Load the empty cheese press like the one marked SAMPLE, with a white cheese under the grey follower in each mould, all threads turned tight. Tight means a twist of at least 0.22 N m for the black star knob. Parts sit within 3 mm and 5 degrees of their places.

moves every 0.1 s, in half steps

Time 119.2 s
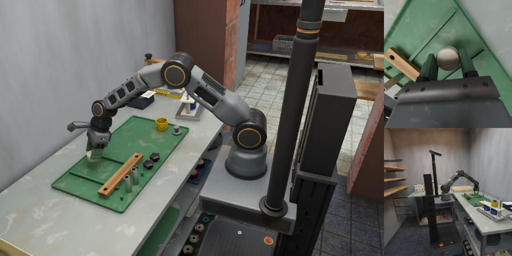C533 R400675479465591478446499584048e488585473

R566492576501502498500
R566492576
R566492576501502498500
R565492577
R567492578500502500500
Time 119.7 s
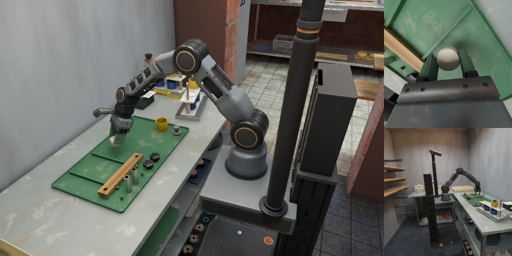C533 R418673500465591479448499585048e498578481

R568492577500504500500
R566492576
R565490577
R565492577498502499500
R566492576500504500500
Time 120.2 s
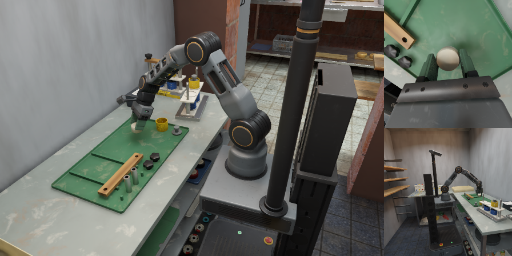C533 R437670521464591479450500586048e508574489

R566492576
R566492576501502498500
R565494575
R557496568500502500500
R549502558
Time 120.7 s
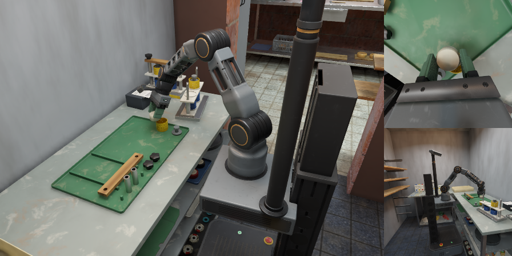C533 R454668542464591480452500587048e516574497

R534514540501502498500
R519522523
R508520510
R503510502
hold
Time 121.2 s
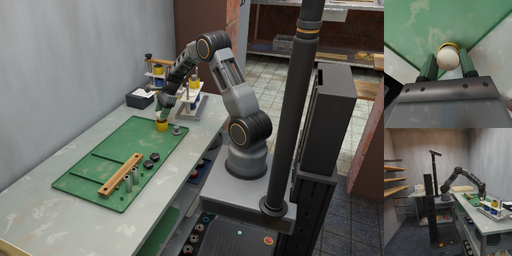C533 R459672548464591481452500588048e517577501

R500500500
hold
hold
R498510499
R498518499
R498522499
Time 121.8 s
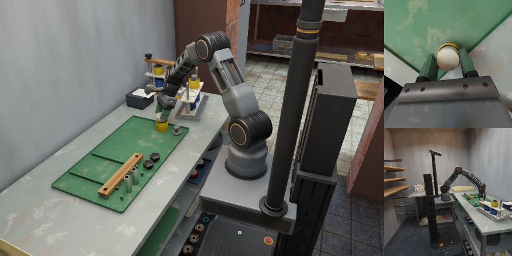C533 R459675548464592481452500588048e516578502

R500520500499500502508
R500516500
R500510500
hold
hold
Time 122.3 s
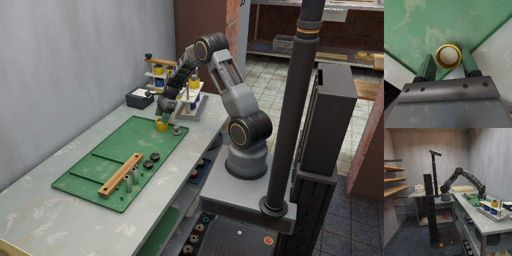C533 R459678548464591481452500588056e515579503

hold
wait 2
R505482499502500497500
R513468494504502493500
R528474484508502484500
R544492478512502472484
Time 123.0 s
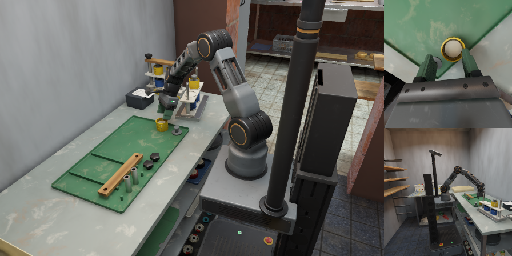C533 R462674546469594484453500588056e517575499

R552502473514502469500
R553504471516504470500
R548508475515504472500
R542514481511502474500
R529526487507500481500
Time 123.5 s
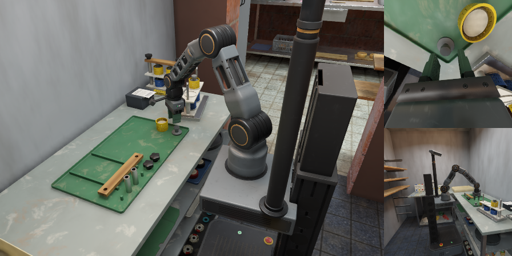C533 R477676539497600499455500590040e519570492

R515534491503500490500
R505524496
R501510498501500498500
hold
hold
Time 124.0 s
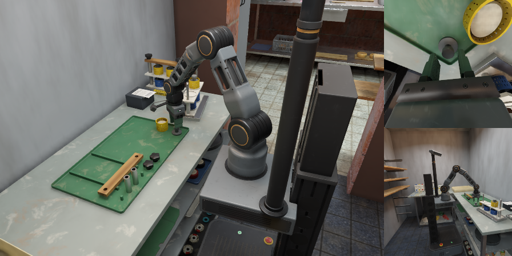C533 R478680538500600500455500590040e517571493

hold
R500512500
R500524500500502500500
R500528500
R500524500500500500484
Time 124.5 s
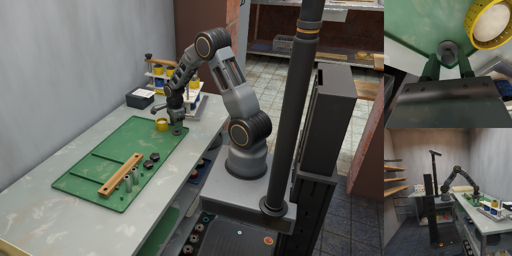C533 R478685538500600500456500590040e516573494

R500516500
R499508502
R500504500
hold
hold
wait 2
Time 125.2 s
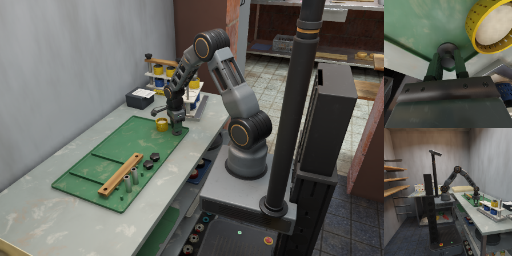C533 R478687538500600500456500590027e515574495

R500480500
R499456502
R491434506
R479424511
R461436521
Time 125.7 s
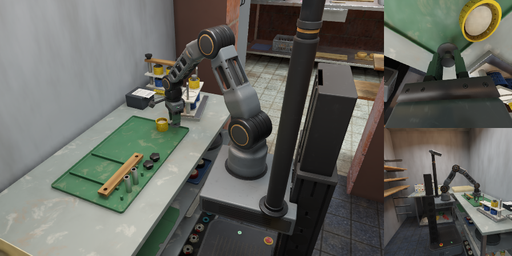C533 R476674540500600500456500590027e518570491

R447456529
R438480532
R438496532
R455514524
R475524515
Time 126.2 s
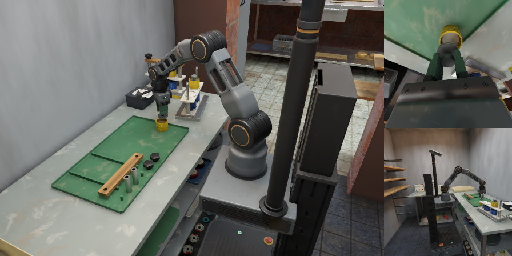C533 R461669547501600500456501590027e511576495

R490518505
R496508502
hold
hold
hold
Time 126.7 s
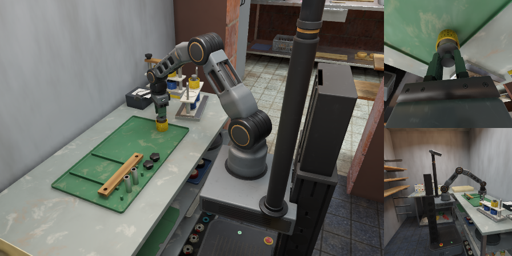C533 R460672548501600500456500590027e510578497

R501510498
R501522498
R500526500
R500524500500500500540
R500518500500500500540
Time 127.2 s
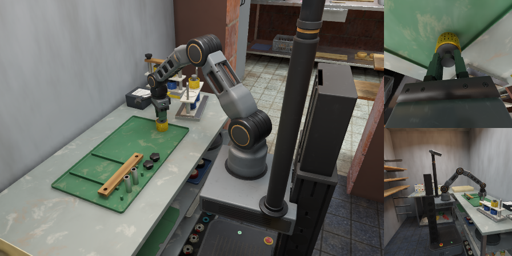C533 R460678548501600500456501590027e508579498

R500508500500500500540
R500502500500500500540
R500500500500500500540
R500500500500500500532
hold
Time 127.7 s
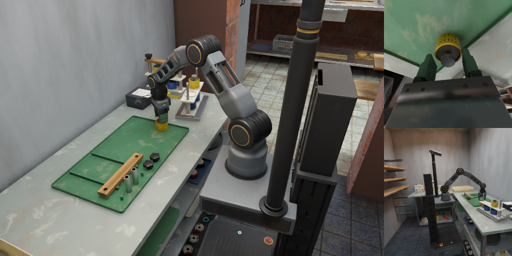C533 R460678548501600500456501590060e508580498

hold
hold
hold
R499512502
R497524501502500501500
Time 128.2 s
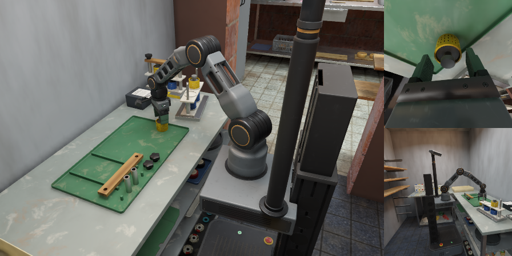C533 R460680548501600500456500590070e508580499

R498530499
R501528498500500500485
R500520500
R500512500
hold
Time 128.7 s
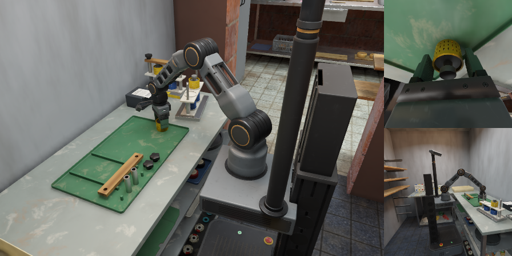C533 R459686548500600500456500590062e506583500

hold
hold
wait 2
R502476501
R502450504
R512424512
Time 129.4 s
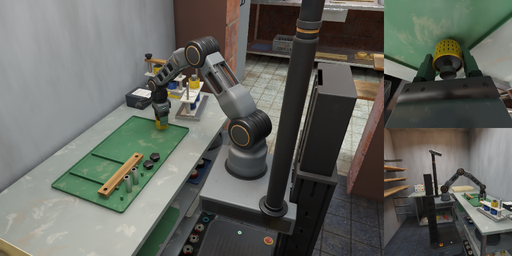C533 R460680548500600500456500590057e507581499

R522410525
R532404536
R536406541
R537410543
R538410545
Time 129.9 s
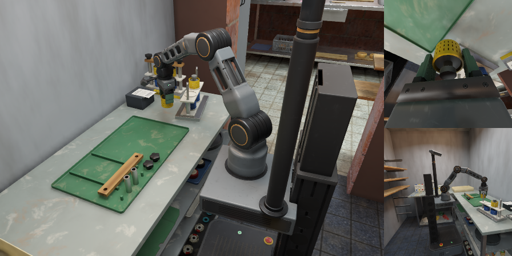C533 R467658556500600500456500590057e517573496

R539410543
R538412542
R538416545
R541428548
R552454557
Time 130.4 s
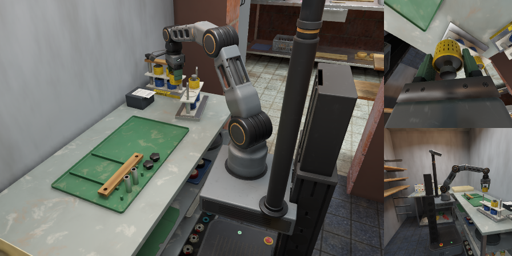C533 R479632570500600500456500590057e523572498

R560480567
R560500567
R552516560
R537542543
R523568528
